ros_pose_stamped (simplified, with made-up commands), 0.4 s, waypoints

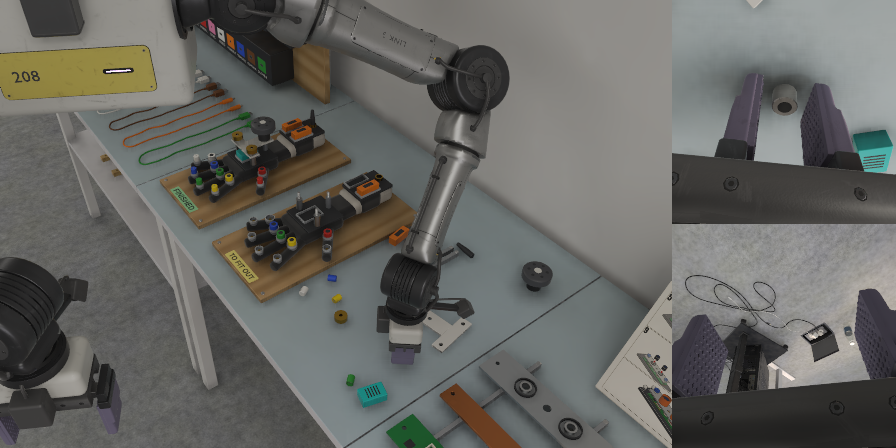R 518 13 336, 0 0 -100, 0 100 0, 94. L 236 457 21, 0 0 -100, 98 -20 0, 31. Base. Camera 936 260 958, -74 8 -67, 12 99 -1
right_pose: {position: {x: 0.5177, y: 0.0129, z: 0.3357}, orientation: {x: 0.000, y: 1.000, z: 0.000, w: 0.000}}
right_gripper: {position: 0.0940}
left_pose: {position: {x: 0.2365, y: 0.4567, z: 0.0209}, orientation: {x: 0.773, y: 0.634, z: 0.000, w: 0.000}}
left_gripper: {position: 0.0306}
base: {forward: 0.0000, left: 0.0000, turn_left: 0.000}

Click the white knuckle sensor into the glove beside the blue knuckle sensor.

left_pose: {position: {x: 0.2365, y: 0.4565, z: 0.0206}, orientation: {x: 0.773, y: 0.635, z: 0.000, w: 0.000}}
left_gripper: {position: 0.0000}
base: {forward: 0.0001, left: 0.0001, turn_left: 0.000}
